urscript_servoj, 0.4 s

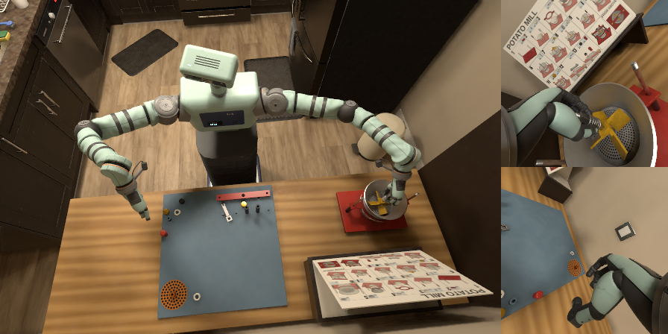R joints 87 88 -49 108 119 -92 45, 508 -293 287, 3 -14 -99, 91 42 -3, 28, tips 13 12 90, 13 67 92, 5 36 62. L joints 46 89 -21 56 121 -82 1, 515 636 188, 0 0 -100, -100 2 0, 15, tips 13 -24 105, 18 -52 105, 4 -51 106. Torso joints 227. Base. Camera 808 70 1207, -43 3 -90, 9 100 -1
servoj([1.5147, 1.5273, -0.8617, 1.8827, 2.0687, -1.6078, 0.7806]) # right
rq_move(168) # right
set_thumb([0.013, 0.012, 0.090]) # right
set_index([0.013, 0.067, 0.092]) # right
set_middle([0.005, 0.036, 0.062]) # right
servoj([0.8006, 1.5559, -0.3662, 0.9833, 2.1148, -1.4240, 0.0105]) # left
rq_move(209) # left
set_thumb([0.013, -0.024, 0.105]) # left
set_index([0.018, -0.052, 0.105]) # left
set_middle([0.004, -0.051, 0.106]) # left
set_torso([0.227])
set_base([0.000, 0.000, 0.0000])

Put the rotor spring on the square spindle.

rq_move(167) # right
set_thumb([0.012, 0.011, 0.090]) # right
set_middle([0.005, 0.037, 0.062]) # right
servoj([0.7450, 1.5488, -0.3540, 0.9971, 2.1111, -1.3731, -0.0153]) # left
rq_move(253) # left
set_thumb([0.014, -0.031, 0.103]) # left
set_index([0.018, -0.046, 0.104]) # left
set_middle([0.004, -0.049, 0.104]) # left
set_base([0.000, 0.000, -0.0003])
